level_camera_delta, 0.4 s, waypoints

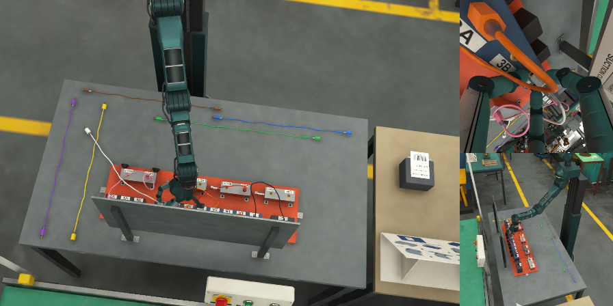R -131 1826 549, -59 76 -29, -70 -65 -29, 26, tips 0 -21 153, 18 11 153, -19 11 153. Base. Camera 1927, 6 92 38, 100 -6 0

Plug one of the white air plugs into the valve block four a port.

R489499496497491449503t500496500i500500501m500500500 B500500500
